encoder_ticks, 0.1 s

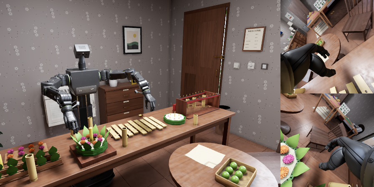R joints 91 32 -97 46 85 -50 17, 737 -300 1014, 0 0 -100, 100 0 0, 47, tips 12 9 104, 20 69 105, 5 69 105, -8 34 55, -17 32 50. L joints 100 34 -115 55 92 -44 26, 721 282 1018, 0 0 -100, -100 0 0, 47, tips 13 -9 104, 20 -69 105, 5 -69 105, -8 -33 56, -18 -32 50. Torso joints 750. Base. Camera 1758 -541 1488, -79 56 -25, 58 81 -1
3081,2415,947,2566,3011,1482,2242,47,12,9,104,20,69,105,5,69,105,-8,34,55,-17,32,50,3183,2432,741,2679,3100,1544,2344,47,13,-9,104,20,-69,105,5,-69,105,-8,-33,56,-18,-32,50,750,0,0,2048

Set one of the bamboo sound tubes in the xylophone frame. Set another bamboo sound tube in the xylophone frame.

3082,2415,946,2568,3010,1482,2245,47,12,9,104,20,68,105,5,69,105,-8,34,55,-17,32,50,3183,2434,741,2679,3100,1545,2342,47,13,-9,104,20,-69,105,5,-69,105,-8,-33,55,-17,-33,49,750,-3,-57,2037
